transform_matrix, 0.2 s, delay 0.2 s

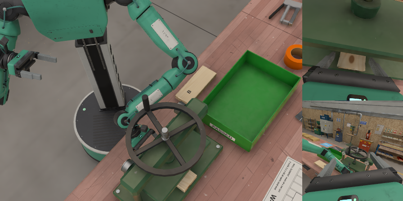R 459 -57 512, 34 94 -7, 88 -29 36, 110. L 633 282 44, 50 51 -70, 71 -70 0, 110. Camera 1297 342 1530, -53 -2 -84, 9 99 -8
right matrix: -0.321 0.884 0.339 0.459 0.187 -0.292 0.938 -0.057 0.928 0.365 -0.072 0.512; gripper: 0.110
left matrix: 0.489 0.713 0.503 0.633 0.497 -0.701 0.511 0.282 0.717 0.000 -0.697 0.044; gripper: 0.110

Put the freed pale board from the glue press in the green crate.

right matrix: -0.322 0.884 0.339 0.459 0.187 -0.292 0.938 -0.057 0.928 0.365 -0.072 0.512
left matrix: 0.489 0.715 0.500 0.651 0.499 -0.700 0.512 0.301 0.716 -0.001 -0.698 0.021
